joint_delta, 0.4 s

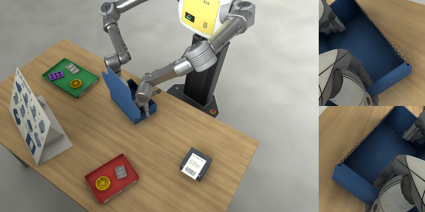R joints 49 47 -69 102 70 -62 -22, 576 -176 821, -4 -32 -95, 12 94 -32, 2, tips 17 35 121, 20 58 123, 7 49 68, -11 47 60. L joints 92 24 -121 85 113 -32 -37, 617 53 834, 7 40 -92, 16 90 40, 2, tips 17 -37 122, 19 -63 122, 7 -47 75, -11 -45 67. Torso joints 798. Base. Camera 1223 614 2052, -47 -36 -81, -65 76 4

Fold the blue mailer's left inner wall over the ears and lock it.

R498500497497496499502498t499521492i504479486m500500500r500499500 L480519525498509505470498t501491498i501505499m500500497r500499497 B500500500
